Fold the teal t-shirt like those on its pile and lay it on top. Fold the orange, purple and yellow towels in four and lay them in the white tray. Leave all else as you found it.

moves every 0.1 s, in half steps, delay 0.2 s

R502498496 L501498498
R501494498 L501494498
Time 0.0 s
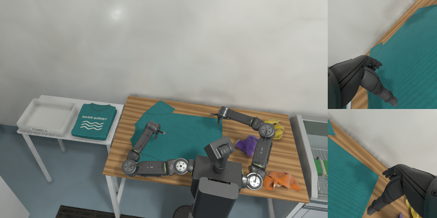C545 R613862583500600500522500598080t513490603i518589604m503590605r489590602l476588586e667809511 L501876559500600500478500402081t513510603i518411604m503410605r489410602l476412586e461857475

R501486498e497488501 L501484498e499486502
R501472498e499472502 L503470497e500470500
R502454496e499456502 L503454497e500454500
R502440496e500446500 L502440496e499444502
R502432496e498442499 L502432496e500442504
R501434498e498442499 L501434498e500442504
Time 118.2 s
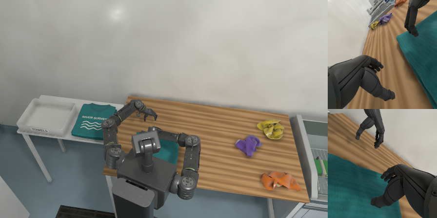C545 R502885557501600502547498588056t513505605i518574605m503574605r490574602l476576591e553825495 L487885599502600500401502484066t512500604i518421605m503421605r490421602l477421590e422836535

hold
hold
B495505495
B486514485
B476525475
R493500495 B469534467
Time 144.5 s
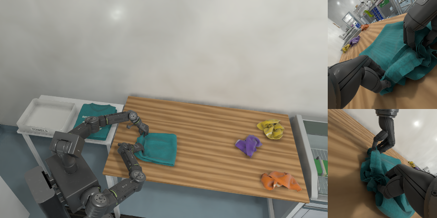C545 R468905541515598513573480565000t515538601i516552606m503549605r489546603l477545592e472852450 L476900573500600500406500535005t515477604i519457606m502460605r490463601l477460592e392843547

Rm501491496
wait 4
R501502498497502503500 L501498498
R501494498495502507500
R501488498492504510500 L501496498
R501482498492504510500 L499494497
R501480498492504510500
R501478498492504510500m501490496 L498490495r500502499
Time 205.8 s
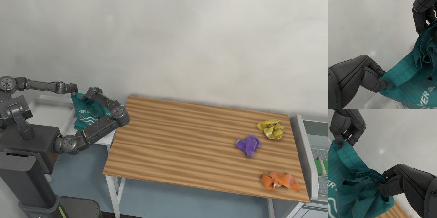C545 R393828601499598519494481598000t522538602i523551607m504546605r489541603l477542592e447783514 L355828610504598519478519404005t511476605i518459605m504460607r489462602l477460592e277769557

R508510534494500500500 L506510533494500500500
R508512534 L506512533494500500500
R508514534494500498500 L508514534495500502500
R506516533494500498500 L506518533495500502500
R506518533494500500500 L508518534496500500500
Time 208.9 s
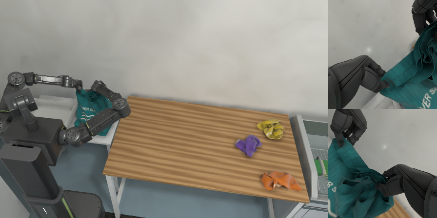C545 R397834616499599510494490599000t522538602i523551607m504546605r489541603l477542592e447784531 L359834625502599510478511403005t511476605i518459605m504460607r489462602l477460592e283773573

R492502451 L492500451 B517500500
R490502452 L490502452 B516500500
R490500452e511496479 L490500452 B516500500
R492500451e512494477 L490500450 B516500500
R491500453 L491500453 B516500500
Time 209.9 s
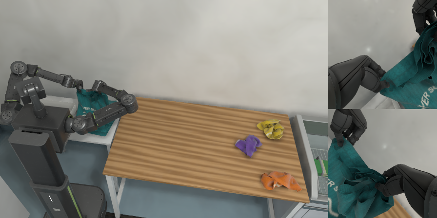C545 R397835617499600510494490599000t522538602i523551607m504546605r489541603l477542592e456785536 L359835626502599510478510403005t511476605i518459605m504460607r489462602l477460592e281766587

R497502466 L498500464 B512500500
R496504472 L496504472 B511499500
R494502474 L494504474 B510499500
R494500474 L494500474 B508500500
R493498475 L494498474 B506501500
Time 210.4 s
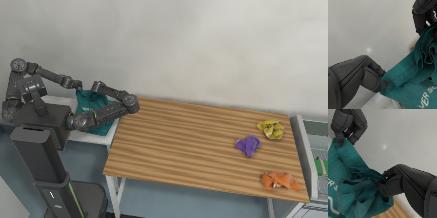C545 R397834615499599510494490599000t522538602i523551607m504546605r489541603l477542592e460786538 L359834624502599510478510403005t511476605i518459605m504460607r489462602l477460592e281764592

R493498480 L494500478 B504500500
R495500485 L495500485 B503500500
R498500490
L499502493
hold
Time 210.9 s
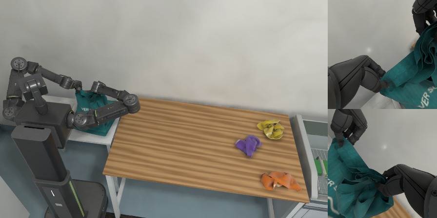C545 R397834614499599510494490599000t522538602i523551607m504546605r489541603l477542592e461787539 L359834623502599510478510403005t511476605i518459605m504460607r489462602l477460592e281763595

hold
hold
hold
hold
L497502497
L495500496
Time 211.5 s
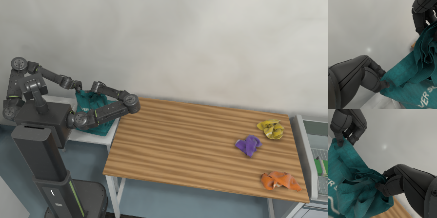C545 R397834614499600510494490599000t522538602i523551607m504546605r489541603l477542592e461787539 L359834623502599510478510403005t511476605i518459605m504460607r489462602l477460592e281763595

L495500496
hold
Re492502520 Le500518506
Re492508520 Le498522504
R497498497e490514518 L497498497e496528500
Re490520518 Le494532498
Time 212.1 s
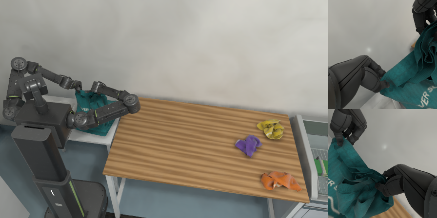C545 R397834614499600510494490599000t522538602i523551607m504546605r489541603l477542592e461787539 L358834623502599510478510403005t511476605i518459605m504460607r489462602l477460592e281763595

Re490524518 Le493538497
Re489528517 Le493542495
Re489530517 Le493544495
Re489532517 L500500496e495546496
Re489532517 Le495546496
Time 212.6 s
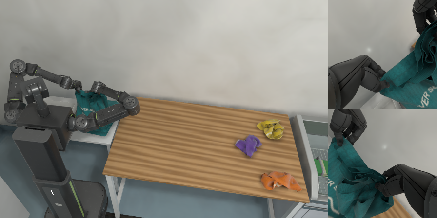C545 R397834614499600510494490599000t522538602i523551607m504546605r489541603l477542592e460791538 L358834623502599510478510403005t511476605i518459605m504460607r489462602l477460592e279767593

R497500497e488530519 Le496546498
Re488526519 Le498544499
R497500497e490522520 L497502497e499538502
Re490516520 Le500534504
R498502495
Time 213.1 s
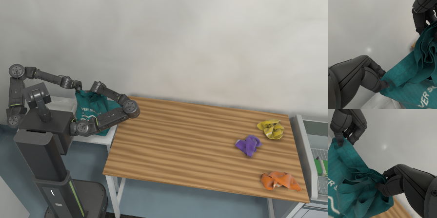C545 R397834614499600510494490599000t522538602i523551607m504546605r489541603l477542592e460798538 L359834623502599510478510403005t511476605i518459605m504460607r489462602l477460592e277773590

hold
hold
R497500497
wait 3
R500508511498500499500 L501508507498500499500e511512509
R503516525 L503516519497500501500e518510508
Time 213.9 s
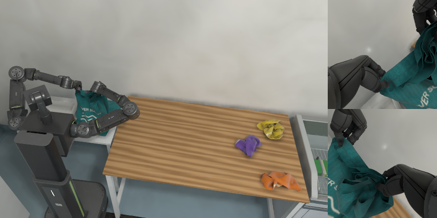C545 R397834614499600510494490599000t522538602i523551607m504546605r489541603l477542592e459800537 L359834623502599510478510403005t511476605i518459605m504460607r489462602l477460592e277775589

R507522535496500500500 L506522528496500500500e523516512
R507524540494500500500 L507524531493500501500
R507524540494500500500 L506524533
R505524539494500500500 L507524531493500501500
R506526537494500498500 L506524528
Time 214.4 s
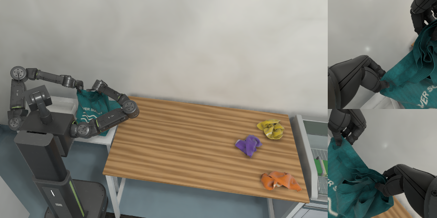C545 R398837620499600507494493600000t522538602i523551607m504546605r489541603l477542592e458801541 L360838628501600507478507403005t511476605i518459605m504460607r489462602l477460592e279775588

R506526533494502498500 L507526525496500500500
R507528531 L505528524496500500500e519548532
R505528530496500500500 L505530524493500501500
R506528528494500500500 L503530523
R506528528494500500500 L504530521494500500500
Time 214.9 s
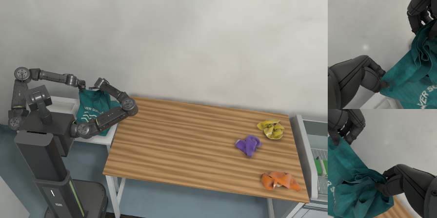C545 R400843628500600503494497600000t522538602i523551607m504546605r489541603l477542592e456801546 L362843634500600503477503403005t511476605i518459605m504460607r489462602l477460592e282780592

R506530528494500500500 L504530521494500500500
R504530526496500500500 L504530521493500501500
R504532526494500500500 L504532521
R504532526 L504532521495500502500
R504532526494500500500e472504547 L504534521496500500500
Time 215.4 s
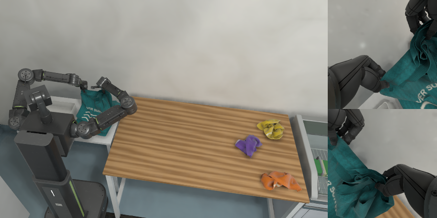C545 R401849634500600498494502600000t522538602i523551607m504546605r489541603l477542592e454802551 L363849639500600498477498403005t511476605i518459605m504460606r489462602l477460592e284785595

R505532524 L504534521494500500500
R506532522494500500500 L504534521494498500500
R504534521494500498500 L505534519493500501500
R505536519494500500500 L503534519495500502500
R502536520494500500500 L503534519495500502500
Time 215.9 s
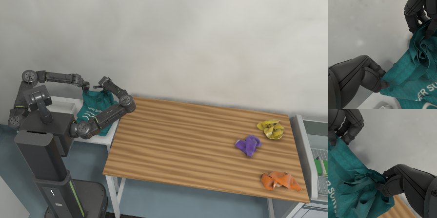C545 R403855640500600494494506600000t522538602i523551607m504546605r489541603l477542592e452803555 L364855644499600494478494403005t511476605i518459605m504460606r489462602l477460592e287791598

R503534519494500500500 L503534519496500500500
R503534519 L503534519496500500500
R504534517494500498500 L503536519494500500500
R502536516494500498500 L502536516493500501500
R503536514494500500500 L502536516
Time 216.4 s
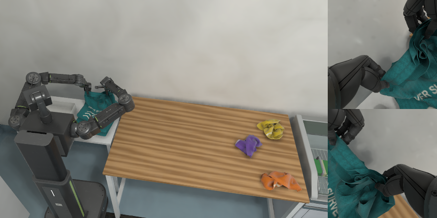C545 R404862644501599489494511599000t522538602i523551607m504546605r489541603l477542592e449806560 L366862649498599490477489403005t511476605i518459605m504460606r489462602l477460592e290797600

R503536514494500500500 L502536516495500502500
R503536514494502500500 L502536516495500502500e543552507
R502536512 L503536514493500501500e542552504
R500536511494500500500 L501534513
R501536509494500500500 L499534513496500500500
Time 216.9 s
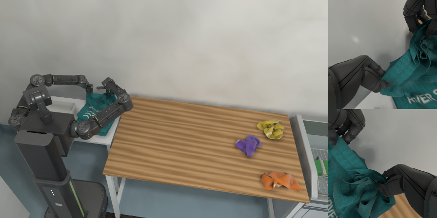C545 R405870648501599484494516599000t522538602i523551607m504546605r489541603l477542592e446809564 L367870653496599485478484404005t511477605i518459605m504460606r489462602l477460592e294803602

R500534506494500498500 L499534513496500500500
R500534506494500498500 L499534513495500502500
R502534505494500498500 L500534511493500501500
R501534507494500500500 L500534511e543576501
R500536504494500500500e462526540 L498536510493498501500e545582495
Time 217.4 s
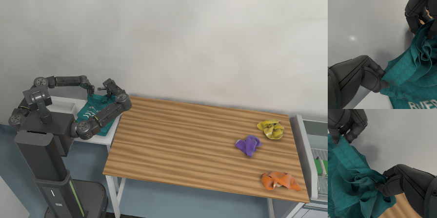C545 R406877651501598480494520598000t522538602i523551607m504545605r489541603l477542592e444812568 L368877657495598481478480405004t511477605i518459605m504460606r489462602l477460592e298809602

R498540504492500499500 L496540509493498501500
R499540502492500499500 L497542507491500501500e556580486
R500540500492500499500 L497540507491500501500e562578480
R501528498 L495530502e557562483
Le546546484
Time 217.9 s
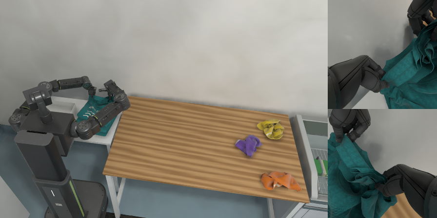C545 R406884652501597475494525597000t522538602i523551607m504545605r489541603l477542592e440815571 L369884661494597475478475406004t511477605i518459605m504460606r489462602l477460592e303819602

R498506495
hold
hold
R498500495
hold
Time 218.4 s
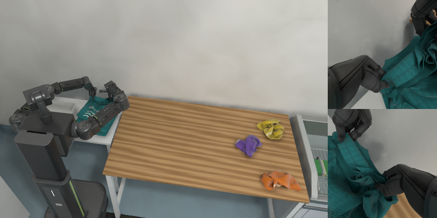C545 R406887653502596473494527596000t522538602i523551607m504545605r489541603l477542592e439817573 L369887662494596473479473406004t511477605i518459605m504460606r489462602l477460592e305825602

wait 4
R498500495500502500500t495522488i494481492m500494496r500502500l499502501 Lt505467486i497516492m500508495r501501499l499498501
Rt493503498i495496498m499507500r499511502l497511502 L494498489502500501500t503484496i499498500m499491500r499490502l496489503
R499500497t491476503i496514500m499520501r499525502l498526501 L496498490t502510500i501474502m500474501r499469502l498473502
R499500497503502499500t491465502i495525499m499528500r500533499l501531499 Lt502522500i501468501m500466500r498464500l500468498e534528486
R499500497503504499500t494462501i498526499m500524500 L496500490503500499500t501527499i499472498m502474498r501472498l502475497
Rt498479499i498516499m500514499l502511498 L494500489503500499500t500519499i498482497r502487498l502488497
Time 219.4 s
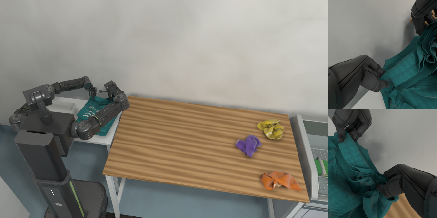C545 R406887653501596473495527596004t518535603i520552606m503552606r489551604l474553594e439817573 L369887662494596474479473406011t512475604i518452607m502451607r488452604l473449595e306825602

R497500497503504499500t499493499l502505498 Lt500506499i499493498m501494498r502495499l502493498
R497500497i500501500l501503499 L495498491503500499500i500498500m500497500l501495498
R499500497503502499500t500501500 L495498491504500500500t500498500
R499500497503502499500
R499500497503502499500 L495498491
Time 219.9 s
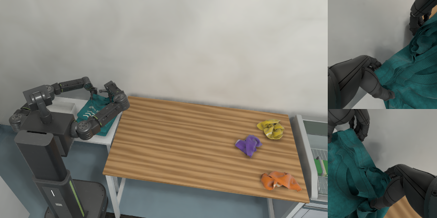C545 R407887653501597475497525597062t512502604i517577606m503576605r489576602l477577591e439817573 L369887662494597475479474406063t513499604i518423605m503424605r490424602l477425592e305826602

R497500497503504499500 L495498491503500499500
L495498491e531526487
R497498497503504499500 L495498491503500499500e531526489
L495500491503500499500e530528486
R499500497504502500500 L494500493
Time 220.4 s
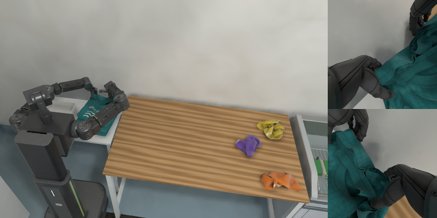C545 R407887654501597476499524597061t512502604i518577606m503576605r489576602l477578591e439817573 L369887663495597477479476405062t513498604i518424605m503423605r490423602l477424591e305827602

L495498491503500499500
R500500496504504502500 L495498491503500499500
L495498491
R497500497503504499500 L494498493503500499500
R497500497 L495498491503500499500
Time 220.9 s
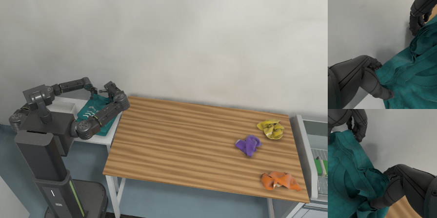C545 R407887654500598478501522598061t512502604i518577606m503576605r489576602l477578591e440816572 L369887663495597478479478405062t513498604i518424605m503423605r490423602l477424591e304828602

hold
L493498491
hold
hold
hold
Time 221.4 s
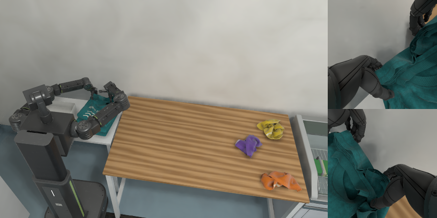C545 R407887655500598479502521598061t512502604i518577606m503576605r489576602l477578591e440816572 L369887663495598479479479405062t513498604i518424605m503423605r490423602l477424591e304828602

R498488495502500501500 L495488491503500499500
R497478497504500500500 L495476491504500500500
R499468497 L495466491507500499500
R497466497505500498500 L495464491
R499464497507500499500 L494464493505500498500
R499464497 L496464494505500498500
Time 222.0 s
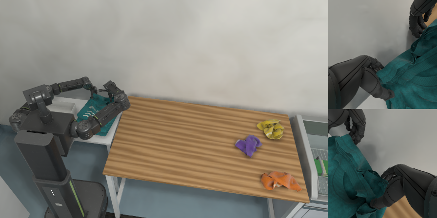C545 R407884655500598481502519598061t512502604i518577606m503576605r489576602l477578591e440815572 L369884663496598482479481404062t513498604i518424605m503423605r490423602l477424591e302827602

R499466497506500500500 L496464494507500499500
R497466497506500500500 L495462491507500499500
R490466492 L482460480507506499500
R483468484504502500500e482502518 L470456464508510497500e460480507
R478468480e480488516 L461452453508516497500
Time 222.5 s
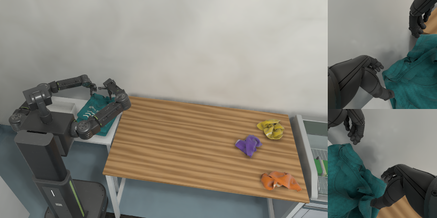C545 R407877656500599486502514599061t512502604i518577606m503576605r489576602l477578591e442813570 L369876664497599486479486403062t513498604i518424605m503423605r490423602l477424591e300823603

R476468479503504499500 L457450447508516497500
R476468479503504499500 L456448445506518496500
R477472477503504499500 L456450445505518498500
R477470477503502499500 L456450445505518498500
R474470478503502499500 L458450446507518499500
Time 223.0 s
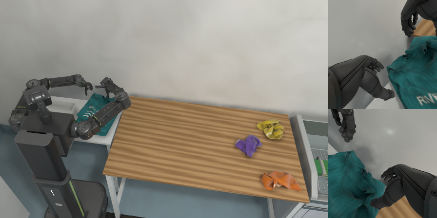C545 R403870653500599488504512599061t512502604i518577606m503576605r489576602l477578591e443808568 L362867655498600493468492405062t513498604i518424605m503423605r490423602l477424591e285816604

R474470478503502499500 L458450446507518499500
R474470478504504500500 L456450445507518499500
R477472477 L455450447505518498500
R477474477 L459452448505516498500
R483480484502502501500 L470466462503512497500
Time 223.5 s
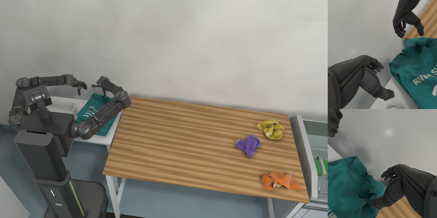C545 R398864650500600491506509599061t512502604i518577606m503576605r489576602l477578591e443805567 L354856645499600498457498410062t513498604i518424605m503423605r490423602l477424591e270812603

hold
hold
L498500495
hold
hold
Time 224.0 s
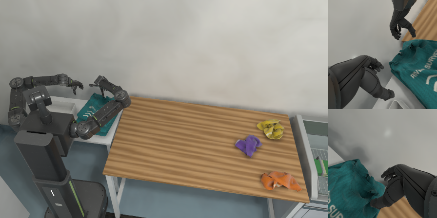C545 R396861648499600492507508599061t512502604i518577606m503576605r489576602l477578591e443803566 L349851640500600500451501413062t513498604i518424605m503423605r490423602l477424591e262809600

hold
hold
R500500494
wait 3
B499500500
B493499499
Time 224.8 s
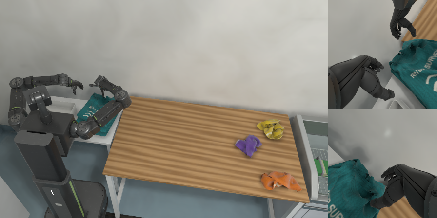C545 R396861647499600492507508599061t512502604i518577606m503576605r489576602l477578591e443803566 L349851640500600500451500413062t513498604i518424605m503423605r490423602l477424591e262809600

B480498498
B466496497
R498494484 L498494484502500501500 B454494496
B446493495
B438493495
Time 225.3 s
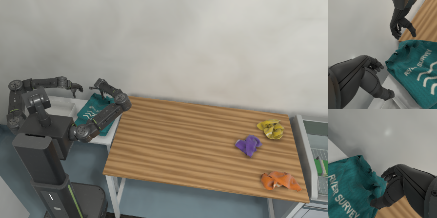C545 R397861637499600492508508599061t512502604i518577606m503576605r489576602l477578591e444803557 L350851630500600500450500413062t513498604i518424605m503423605r490423602l477424591e262809592

B435493494
B442494494
B452494495
B462495496
B473497497
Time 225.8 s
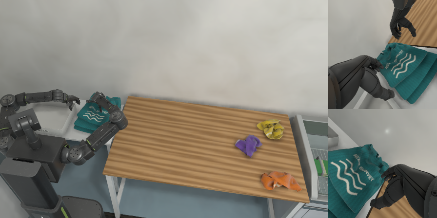C545 R399860602499600492510508599061t512502604i518577606m503576605r489576602l477578591e442805525 L352850596500600500448500414062t513498604i518424605m503423605r490423602l477424591e265811563

B486499499
R497502501
hold
hold
hold
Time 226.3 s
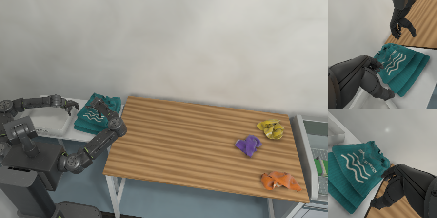C545 R400861592499600492511508599061t512502604i518577606m503576605r489576602l477578591e442805512 L352851586500600500448500415062t513498604i518424605m503423605r490423602l477424591e266811550

hold
hold
hold
hold
R493516480507502499500 L496524494505496498500
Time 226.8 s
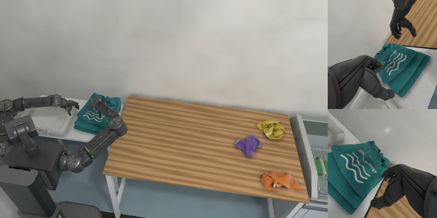C545 R400860592499600492511508599061t512502604i518577606m503576605r489576602l477578591e443805512 L352851586500600501448500415062t513498604i518424605m503423605r490423602l477424591e265811550

R485530459513504499500 L495546487508490497500
R478540443519506497500 L492562482511486494500
R478546439519506497500 L492570482513486495500
R478548439519506497500 L492572484514486493500
R476548438519506497500 L492574484514486493500
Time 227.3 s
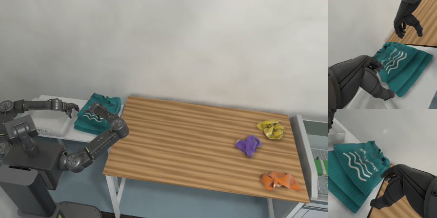C545 R398865587500600499513501599061t512502604i518577606m503576605r489576602l477578591e445806509 L352858585502600505453505412062t513498604i518424605m503423605r490423602l477424591e264814551

R476548438520506498500 L492572484514486493500e499538502
R476548438520506498500e512526492 L492572482513486495500
R476548438520506498500 L492572482513486495500
R479546441519506497500 L492570482511486494500
R484534456513504499500 L495550487509490495500
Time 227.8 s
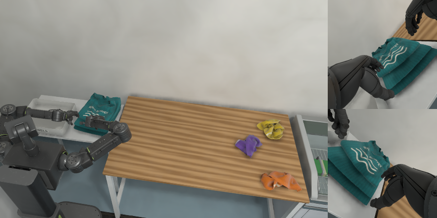C545 R393875575503599513517486598061t512502604i518577606m503576605r489576602l477578591e449812506 L350872582505599515462516409062t513498604i518424605m503423605r490423602l477424591e263822551

L497528492
hold
hold
hold
hold
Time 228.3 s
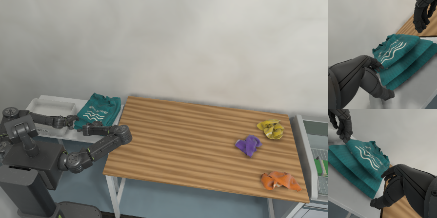C545 R391880569504598521519479596061t512502604i518577606m503576605r489576602l477578591e450816506 L350880581507598520467521408062t513498604i518424605m503423605r490423602l477424591e264829550

hold
R498502499
R500502500
R500504500
L501502498
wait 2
R498500499
hold
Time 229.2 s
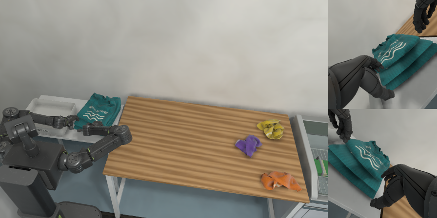C545 R391880569504598520519479596061t512502604i518577606m503576605r489576602l477578591e450817506 L350880581507598519467521408062t513498604i518424605m503423605r490423602l477424591e264829551

R498506499501498498500t500506500i500496500m500494500r500494500l500495501 L498506499503500499500t500493500i500505500m500506500r500505500l500505500
R500518500505496498500t500512500i500490500m500489500r500488500l500489501 L497518503505500498500t500487500i500511500m500511500r500511500l500511500
R502528501507492499500t500513500i500489500m500488500r500488500l500489501 L494528504508502497500t500487500i500512500m500512500r500512500l499511500
R503534503509490499500t500512500i500489500m500488500r500488500l500489500 L494534504508502497500t500488500i500512500m500512500r500512500
R503536503511490500500t500508500i500490500m500495500r500495500l500496500 L494536504510502496500t500497500i500501500m500501500r500505500l499501499
R503536503512490498500t500502500i500494500m500495500r500495500l500496500e503518497 L494536504510502496500t501487498i500506499m500503499r500505500l500502500
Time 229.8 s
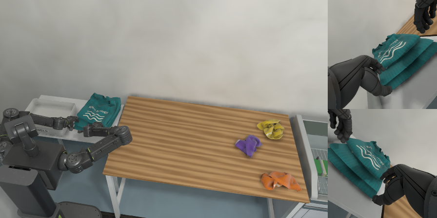C545 R391883570504597523517477596040t512513604i518567606m503565605r489565602l477567592e450818506 L350883581508597522467523409040t513486604i518434605m503434605r490434602l477436592e264831550

R503538503512490498500t500502500i500496500l500498500 L494536504510502496500t500499500i500503500m500504500
R503538503512490498500t500502499i500497499 L494538504510502498500t500498500i500503500m500502500e497516497
R503538503509490499500t501511498i500494499m500496499 L494538504510502496500t501488497i500508498m500505499l500501500
R504536502509490499500t500501500i500499500m500499500 L497536503510502496500t500501500i500501500m501500500l500501500
R504536502511490500500t500506499i500497499m500498499 L495536502510502496500t501491498i500505499m500503499
